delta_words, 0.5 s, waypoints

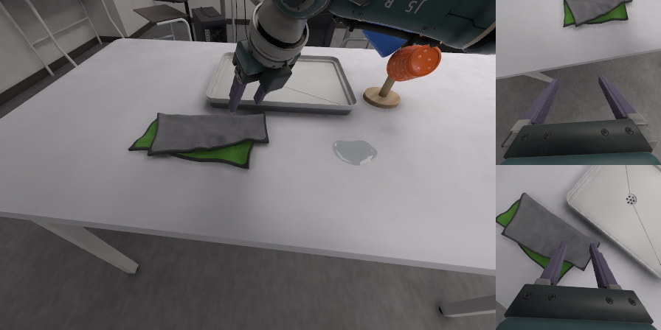R -3 222 348, -24 86 44, 88 0 48, 45. L -243 161 45, 12 83 54, 98 0 -20, 80. Camera 298, 0 76 65, 100 0 0

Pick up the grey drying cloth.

R left 25 down 18 near 1 tipaway 1 ccw 4 tipleft 1 L right 0 tipaway 0
